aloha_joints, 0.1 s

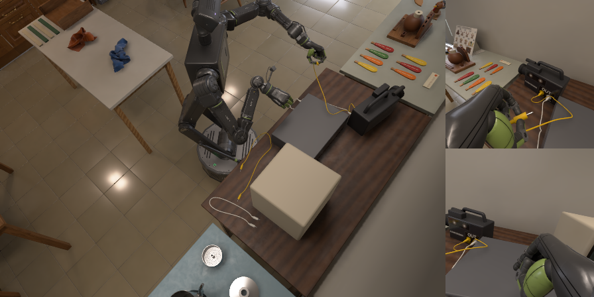R joints 27 22 -50 132 -24 -106 91, 460 -123 216, 54 15 -83, 67 -67 32, 0, tips 21 44 80, 17 48 124, 6 44 74, -10 40 66, -22 39 60. L joints 77 46 -80 101 51 -50 93, 593 105 259, 16 -59 -79, -97 -26 0, 1, tips 18 -35 106, 19 -56 108, 7 -46 62, -10 -43 55, -22 -42 50. Torso joints 467. Base. Camera 396 -1107 1501, -18 46 -87, 98 13 -14
[1.343, 0.795, -1.389, 1.768, 0.883, -0.880, 1.630, 0.01, 0.018, -0.035, 0.106, 0.019, -0.056, 0.108, 0.007, -0.046, 0.062, -0.010, -0.043, 0.055, -0.022, -0.042, 0.050, 0.465, 0.392, -0.875, 2.299, -0.416, -1.857, 1.585, 0.00, 0.021, 0.044, 0.080, 0.017, 0.048, 0.124, 0.006, 0.044, 0.074, -0.010, 0.040, 0.066, -0.022, 0.039, 0.060, 0.467, 0.000, 0.000, 0.000]

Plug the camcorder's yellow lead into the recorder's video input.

[1.342, 0.796, -1.389, 1.769, 0.882, -0.878, 1.630, 0.00, 0.019, -0.048, 0.099, 0.022, -0.042, 0.099, 0.007, -0.046, 0.061, -0.010, -0.043, 0.055, -0.021, -0.042, 0.051, 0.416, 0.216, -0.988, 2.128, -0.659, -1.842, 1.545, 0.00, 0.022, 0.044, 0.081, 0.017, 0.049, 0.125, 0.006, 0.044, 0.074, -0.010, 0.040, 0.066, -0.022, 0.039, 0.060, 0.467, 0.000, 0.000, 0.000]
